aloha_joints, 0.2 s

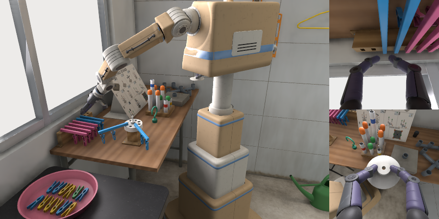R joints 24 53 -60 130 -25 -38 151, 338 -119 234, 49 58 -65, 76 -64 0, 26, tips 0 -23 146, 0 20 147. L joints 35 58 -66 69 -17 -38 22, 464 598 113, 50 43 -75, -65 76 0, 20, tips 0 19 146, 0 -18 146. Torso joints 679. Base. Camera -855 918 648, 77 -50 -38, -55 -84 -1
[0.612, 1.009, -1.146, 1.206, -0.297, -0.670, 0.386, 0.15, 0.000, 0.019, 0.146, 0.000, -0.018, 0.146, 0.428, 0.923, -1.048, 2.270, -0.439, -0.663, 2.631, 0.21, 0.000, -0.023, 0.146, 0.000, 0.020, 0.147, 0.679, 0.000, 0.000, 0.000]

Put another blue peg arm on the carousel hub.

[0.597, 0.962, -1.167, 1.129, -0.238, -0.639, 0.359, 0.15, 0.000, 0.018, 0.146, 0.000, -0.018, 0.146, 0.428, 0.924, -1.048, 2.271, -0.439, -0.663, 2.631, 0.09, 0.000, -0.016, 0.144, 0.000, 0.010, 0.143, 0.679, 0.000, 0.000, 0.000]
